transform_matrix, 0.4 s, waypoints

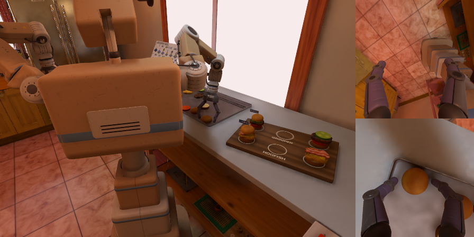R 244 -392 20, -25 24 -94, 68 73 1, 74, tips 0 -45 146, 0 45 147. L 330 371 209, 0 0 -100, 0 -100 0, 126, tips 0 75 146, 0 -74 147. Base. Camera -713 -129 572, 87 -9 -49, -13 -99 -5
right matrix: -0.690 0.680 -0.248 0.244 0.638 0.733 0.238 -0.392 0.344 0.006 -0.939 0.020; gripper: 0.074; thumb: 0.000 -0.045 0.146; index: 0.000 0.045 0.147
left matrix: 1.000 0.000 -0.002 0.330 0.000 -1.000 -0.002 0.371 -0.002 0.002 -1.000 0.209; gripper: 0.126; thumb: 0.000 0.075 0.146; index: 0.000 -0.074 0.147
base: 0.000 0.000 0.000

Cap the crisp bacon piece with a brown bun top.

right matrix: -0.694 0.675 -0.252 0.244 0.634 0.738 0.231 -0.392 0.342 0.001 -0.940 0.019; gripper: 0.062; thumb: 0.000 -0.038 0.146; index: 0.000 0.038 0.146
left matrix: 1.000 0.000 -0.001 0.330 0.000 -1.000 -0.001 0.370 -0.001 0.001 -1.000 0.209
